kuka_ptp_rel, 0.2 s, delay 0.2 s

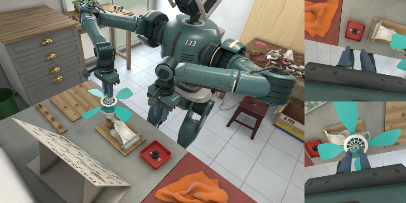R joints 105 37 -101 108 -79 84 -112, 425 -124 1035, 0 1 -100, 2 -100 -1, 21. L joints 116 43 -106 116 -71 84 -109, 388 151 1075, 0 0 -100, 2 -100 0, 28. Torso joints 430. Base. Camera 821 459 1615, -58 -47 -67, -68 73 7

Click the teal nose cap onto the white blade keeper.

R: PTP_REL {A1 -0.85, A2 -0.02, A3 -0.46, A4 0.14, A5 -0.96, A6 -0.75, A7 0.17}
R: GRIP(0.0)
